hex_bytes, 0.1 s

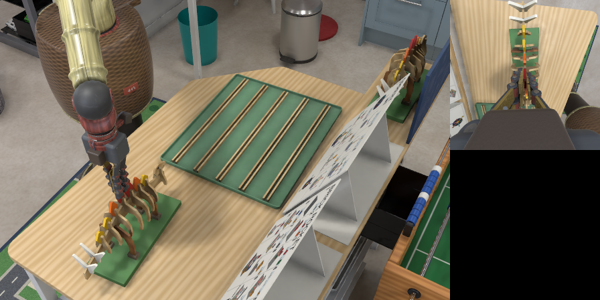R -294 948 828, 1 100 1, -90 0 43, 5. Base. Camera 1171, -2 71 71, 100 3 0

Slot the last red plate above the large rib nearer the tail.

8037F981C800800800FFF800800800
